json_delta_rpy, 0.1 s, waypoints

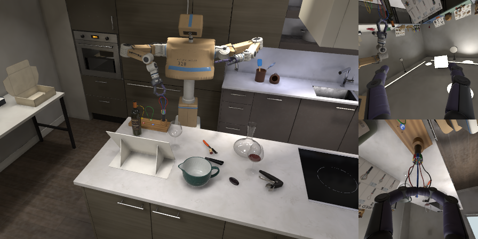R 379 -199 291, 37 36 -86, -67 74 2, 0, tips 0 -8 129, 0 5 130. L 327 247 559, 57 -82 -7, 81 54 20, 126, tips 0 75 146, 0 -74 147. Base. Camera 2128 50 1190, -84 -5 -53, -7 100 2

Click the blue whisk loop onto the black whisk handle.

{"right": {"position": {"x": -0.3, "y": 0.0, "z": -8.6}, "rotation": {"roll": -0.6, "pitch": 0.2, "yaw": -0.5}, "thumb": {"thumb_x": 0.0, "thumb_y": 4.0, "thumb_z": -1.0}, "index": {"index_x": 0.0, "index_y": -8.0, "index_z": -3.0}}, "left": {"position": {"x": 1.5, "y": 0.3, "z": -0.3}, "rotation": {"roll": 0.0, "pitch": 0.1, "yaw": 0.0}}, "base": {"forward": 0.3, "left": 0.4, "turn_left": 0.0}}
